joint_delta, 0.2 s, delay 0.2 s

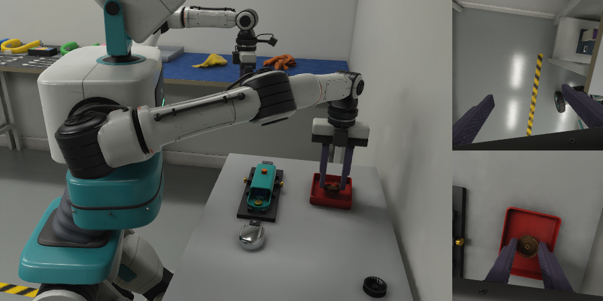R joints 103 -7 -115 45 -62 81 -27, 565 21 854, 0 0 -100, 96 -27 0, 40. L joints -16 109 21 103 109 -90 19, 387 454 940, 0 0 -100, 0 -100 0, 128. Torso joints 268. Base. Camera 224 -868 1373, 7 90 -43, 100 -7 1

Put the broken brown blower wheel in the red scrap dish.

R489500496501495490501517 B500500500
